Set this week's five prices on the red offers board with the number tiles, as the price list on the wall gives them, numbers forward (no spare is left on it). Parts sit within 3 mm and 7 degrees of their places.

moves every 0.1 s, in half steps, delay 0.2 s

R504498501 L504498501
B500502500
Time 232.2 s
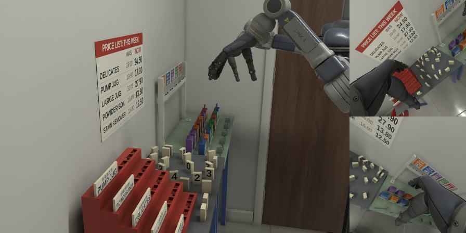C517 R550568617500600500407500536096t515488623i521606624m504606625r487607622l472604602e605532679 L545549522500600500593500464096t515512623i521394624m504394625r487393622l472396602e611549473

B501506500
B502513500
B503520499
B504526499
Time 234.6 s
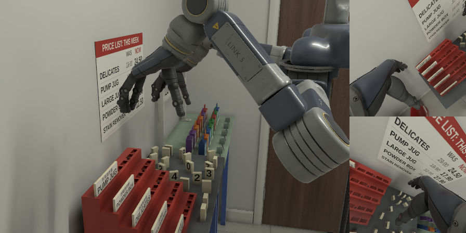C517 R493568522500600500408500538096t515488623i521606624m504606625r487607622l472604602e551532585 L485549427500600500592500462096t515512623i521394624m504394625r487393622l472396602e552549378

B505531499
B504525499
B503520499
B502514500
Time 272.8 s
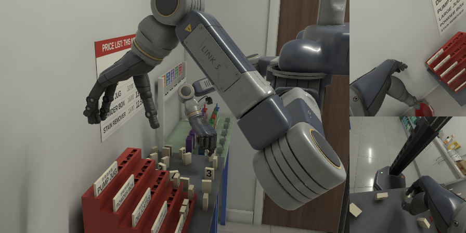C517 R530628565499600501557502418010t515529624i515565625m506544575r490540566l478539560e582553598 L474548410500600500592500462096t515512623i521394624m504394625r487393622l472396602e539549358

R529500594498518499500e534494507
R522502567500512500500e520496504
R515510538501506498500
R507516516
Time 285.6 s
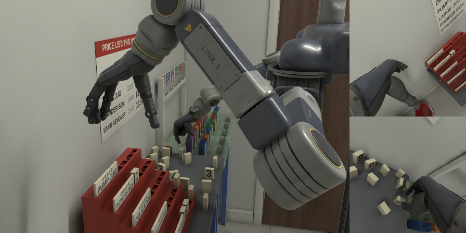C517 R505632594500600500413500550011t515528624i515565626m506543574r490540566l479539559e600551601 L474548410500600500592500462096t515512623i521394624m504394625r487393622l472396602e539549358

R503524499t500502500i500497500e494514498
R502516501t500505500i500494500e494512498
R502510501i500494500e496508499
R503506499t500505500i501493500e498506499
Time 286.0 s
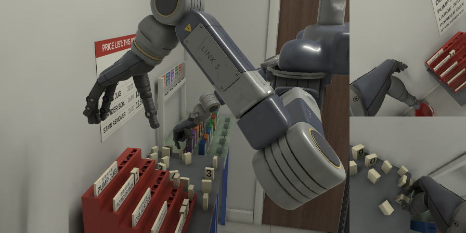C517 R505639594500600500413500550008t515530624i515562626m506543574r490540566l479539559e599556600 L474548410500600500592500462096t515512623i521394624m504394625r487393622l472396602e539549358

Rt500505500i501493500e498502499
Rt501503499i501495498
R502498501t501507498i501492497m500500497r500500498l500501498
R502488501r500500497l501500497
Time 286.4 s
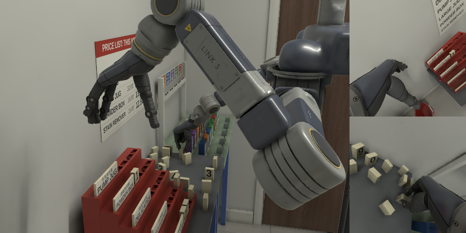C517 R505640594500600500413500550003t515533625i516558627m506543574r490540566l479539559e599556600 L474548410500600500592500461096t515512623i521394624m504394625r487393622l472396602e539549358

R503472499t501510497i502491497m500500497
R504448484m500500497r500500497l501500497
R505424465499498502500m500500497r500500497e504452506
R506424436499496502500
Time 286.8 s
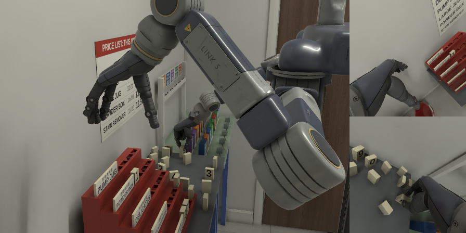C517 R506636594500600500413500550003t515533624i516558626m506543571r490540563l479539557e599555601 L474548410500600500592500462096t515512623i521394624m504394625r487393622l472396602e539549358

R506438405497494501500t501508498m500500497r500501497l500501498
R503462385497490501500e468496498
R505486375497488503500m500500497l500501498e457512495
R505498370495488502500e447530492
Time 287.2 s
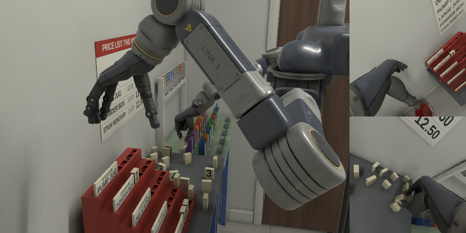C517 R507620574499600499411499545003t515533624i517558626m507543567r490541559l479540554e597547601 L474548410500600500592500462096t515512623i521394624m504394625r487393622l472396602e539549358

R505500370495488502500i500491497m500501498r500501499l500501499e436534487
R505500370494486504500e428534480
R507500371494486504500e421538470
R507498371495486502500e414536463
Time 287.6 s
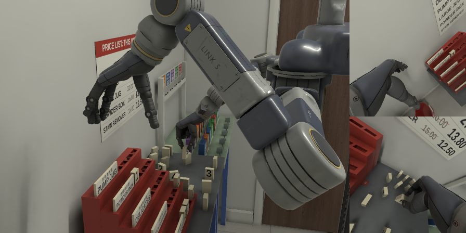C517 R507620545496600495407499536003t515533624i516557626m507544565r490542558l479541552e583554598 L474549410500600500592500462096t515512623i521394624m504394625r487393622l472396602e539549358

R505498370495486502500e406536449
R504500372495488502500e405534440
R505500375495490502500e408534428
R507502393497492501500e423530430
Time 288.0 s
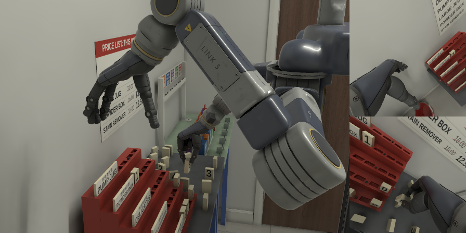C517 R508620519496599491404498528003t515533624i516557626m507544565r490542558l478541552e569560591 L474548410500600500592500462096t515512623i521394624m504394625r487393622l472396602e539549358

R506506416497494501500e443522438
R503522449
R505544478
R505548493
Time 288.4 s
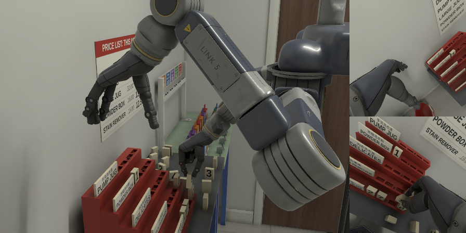C517 R509622496495599489403498523003t515533624i516557626m507544565r490542558l478541552e550568574 L474549410500600500592500462096t515512623i521394624m504394625r487393622l472396602e539548358

R503540499
R502524501e501506498
hold
hold
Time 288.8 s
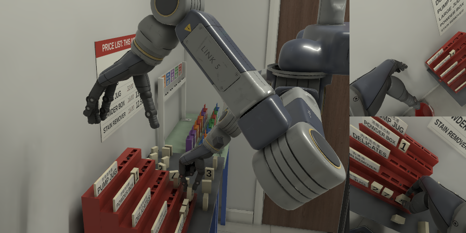C517 R509631495495599488403498523003t515533624i516557626m507544565r490542558l478541552e551572573 L474548410500600500592500461096t515512623i521394624m504394625r487393622l472396602e539548358

hold
hold
R501500503
R497502503500500496500
R495504502499500493500
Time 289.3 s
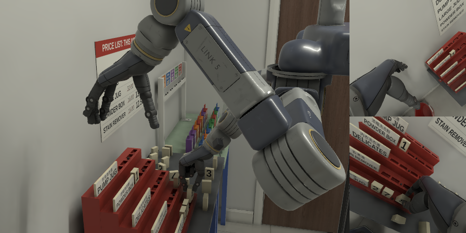C517 R509631495495599488403498523003t515533624i516557626m507544565r490542558l478541552e551572573 L474548410500600500592500462096t515512623i521394624m504394625r487393622l472396602e539549358

R497506501
R500506500
R502508501
R504508501
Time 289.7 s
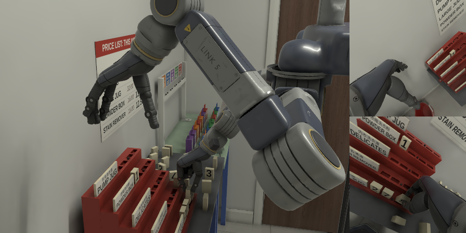C517 R508633496498599488403501523003t515533624i516557626m507544565r490542558l478541552e551572573 L474549410500600500592500462096t515512623i521394624m504394625r487393622l472396602e539549358

R504504506
R502502505503502499500
R501504498510500497500
R499506491517500496500
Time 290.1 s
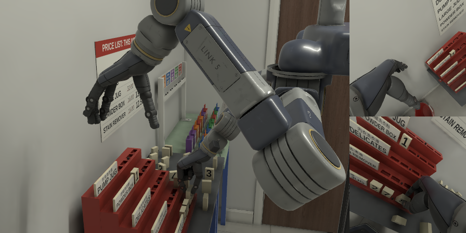C517 R508634496499599488403501523003t515533624i516557626m507544565r490542558l478541552e551573573 L474548410500600500592500462096t515512623i521394624m504394625r487393622l472396602e539549358

R499506491517500496500
R502508494510500497500
R503506499504500500500
hold
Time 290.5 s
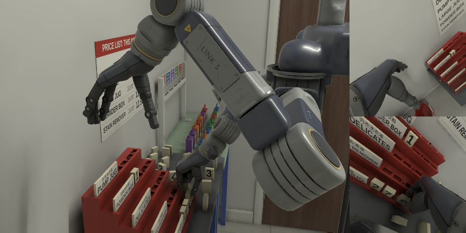C517 R508636495502600499403502523003t515533624i516557626m507544565r490542558l478541552e546573566 L474549410500600500592500462096t515512623i521394624m504394625r487393622l472396602e539549358

hold
hold
hold
R502502501t501505499i501495499
